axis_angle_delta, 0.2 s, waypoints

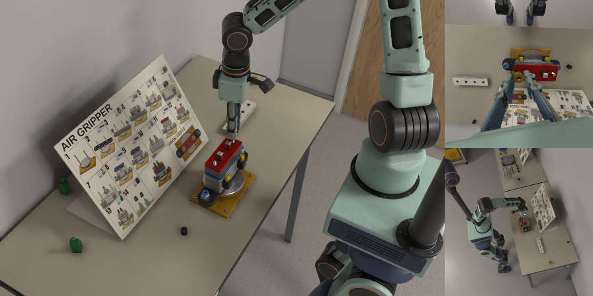R 412 0 198, -1 0 -100, -29 96 0, 26. Base. Camera -3 801 1054, 34 -61 -72, -87 -50 1

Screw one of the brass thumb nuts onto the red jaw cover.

position: 0.0 0.0 -0.4; gripper: 1.7
base: 0.0 0.0 0.0
